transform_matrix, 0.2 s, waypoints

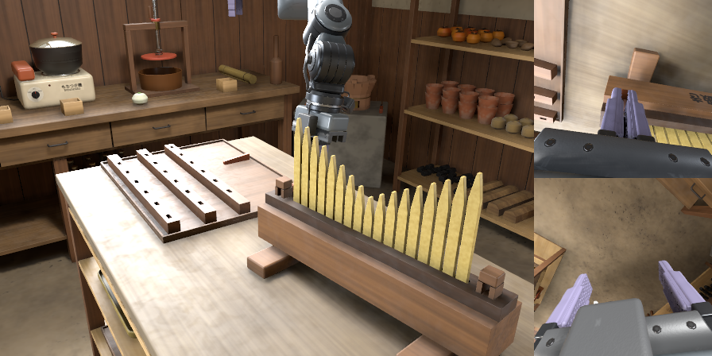R 396 -431 1193, 0 0 -100, 0 -100 0, 94. L -148 870 1013, 12 15 -98, -80 59 -1, 8. Base. Camera -280 1746 1376, 22 -89 -39, -97 -24 -1
right matrix: 1.000 0.000 0.000 0.396 0.000 -1.000 -0.001 -0.431 0.000 0.001 -1.000 1.193; gripper: 0.094
left matrix: -0.582 -0.804 0.121 -0.148 -0.789 0.595 0.154 0.870 -0.196 -0.006 -0.981 1.013; gripper: 0.008
base: 0.000 0.000 0.000

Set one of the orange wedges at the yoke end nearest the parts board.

right matrix: 1.000 0.000 0.000 0.397 0.000 -1.000 0.000 -0.431 0.000 0.000 -1.000 1.193
left matrix: -0.571 -0.807 0.151 -0.147 -0.780 0.591 0.207 0.872 -0.256 0.000 -0.967 1.009; gripper: 0.000
